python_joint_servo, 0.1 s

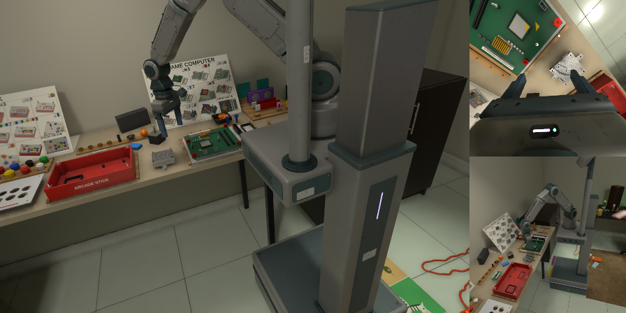R joints -57 38 -9 100 9 41 -3, 394 425 120, 0 0 -100, -72 69 0, 92. Torso joints 537. Base. Camera -582 492 544, 81 -25 -52, -35 -93 -11
arm.servo_j([-0.996, 0.665, -0.155, 1.753, 0.157, 0.719, -0.054])
arm.gripper.move(0.092)
torso.move(0.537)
base.move(0.000, 0.000, 0.000)

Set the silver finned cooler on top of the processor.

arm.servo_j([-1.002, 0.704, -0.077, 1.650, 0.096, 0.778, -0.275])
torso.move(0.538)
